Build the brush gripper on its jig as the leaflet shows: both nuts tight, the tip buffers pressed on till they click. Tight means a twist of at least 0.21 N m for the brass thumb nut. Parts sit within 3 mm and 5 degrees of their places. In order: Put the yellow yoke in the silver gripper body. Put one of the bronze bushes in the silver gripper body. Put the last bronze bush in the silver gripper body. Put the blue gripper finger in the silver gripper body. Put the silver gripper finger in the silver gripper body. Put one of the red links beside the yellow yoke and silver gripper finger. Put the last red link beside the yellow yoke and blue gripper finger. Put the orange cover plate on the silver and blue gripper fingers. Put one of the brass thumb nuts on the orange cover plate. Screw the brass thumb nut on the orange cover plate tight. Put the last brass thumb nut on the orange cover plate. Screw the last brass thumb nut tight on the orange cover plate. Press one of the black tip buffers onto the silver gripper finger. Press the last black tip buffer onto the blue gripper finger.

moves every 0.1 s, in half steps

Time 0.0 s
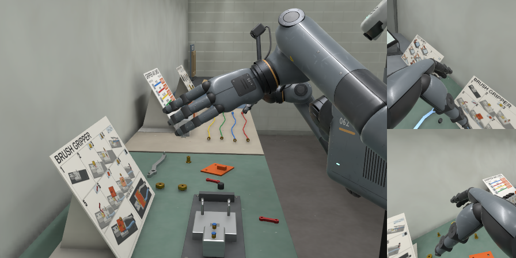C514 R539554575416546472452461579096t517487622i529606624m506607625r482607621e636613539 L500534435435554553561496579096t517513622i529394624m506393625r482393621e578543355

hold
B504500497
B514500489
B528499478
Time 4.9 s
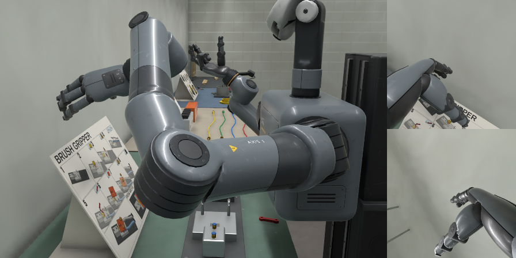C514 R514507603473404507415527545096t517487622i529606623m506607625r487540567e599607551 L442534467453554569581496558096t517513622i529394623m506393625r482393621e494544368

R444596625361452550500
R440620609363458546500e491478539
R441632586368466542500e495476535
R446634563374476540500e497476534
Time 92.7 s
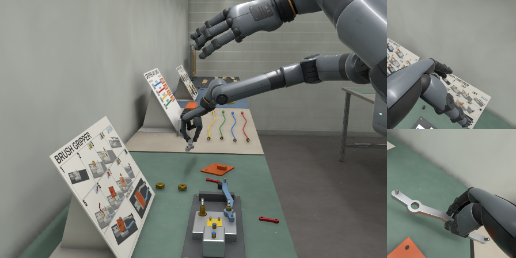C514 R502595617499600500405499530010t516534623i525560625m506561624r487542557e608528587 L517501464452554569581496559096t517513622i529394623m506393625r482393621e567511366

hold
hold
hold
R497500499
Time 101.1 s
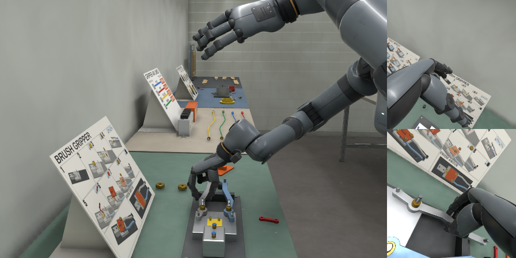C514 R508614516497600503404496528018t517530624i525564625m506564625r486543557e603566567 L516501464453554569581496558096t517513622i529394623m506393625r482393621e569511366

Rt500496500i500502500m500503500r500499505
Rt500498500i500501500r500499505
R500500500r500499505
Rr500499504
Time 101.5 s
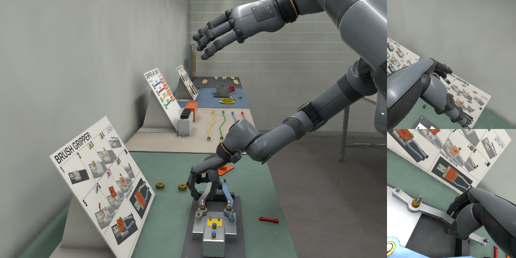C514 R508614516497600503404496528022t517527624i525566625m506566625r487541564e603566567 L516501464453554569581496558096t517513622i529394623m506393625r482393621e569511366

Rr500499504
hold
hold
R500482500
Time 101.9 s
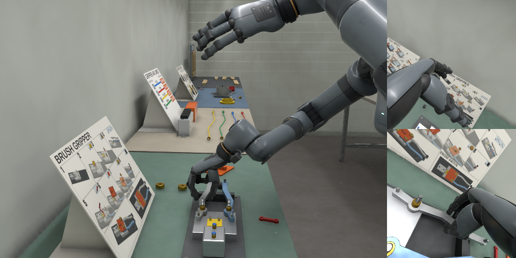C514 R508614516497600503404496528022t517527624i525566625m506566625r487540567e603566567 L516501464453554569581496558096t517513622i529394623m506393625r482393621e569511366

R500464500e492486509
R500448500e489480512
R500444500
R501452502
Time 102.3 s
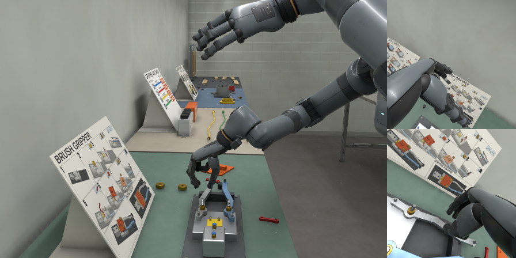C514 R508603516497600503404496528022t517527624i525566625m506566625r487540567e601562569 L516501464453554569581496558096t517513622i529394623m506393625r482393621e569511366

R500464500
R500482500
R500492500
hold
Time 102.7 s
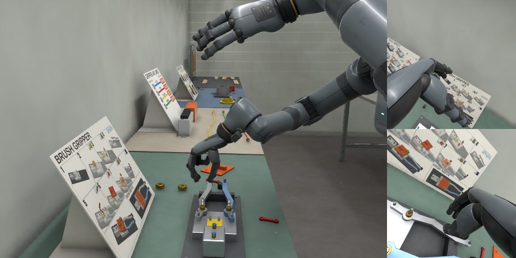C514 R508599516497600503404496528022t517527624i525566625m506566625r487540567e600561569 L516501464453554569581496558096t517513622i529394623m506393625r482393621e569511366

R500500500
hold
Rt500496501i501506501m500496498
Rt500484502i502519503m500485486
Rt500470501i503529501m500477467
Rt500466497i503531497m500483458
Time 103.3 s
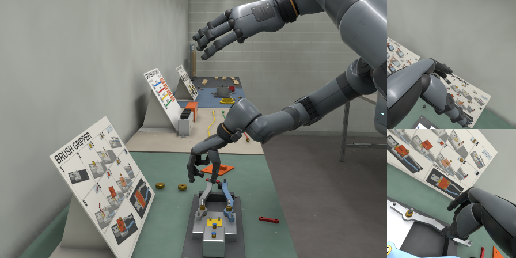C514 R508599516497600503404496528039t517512626i527584628m506550609r487540567e600561569 L516501464453554569581496558096t517513622i529394623m506393625r482393621e569511366

Rt500475496i502521496
Rm500499486
Rm500500495
Rm500501496
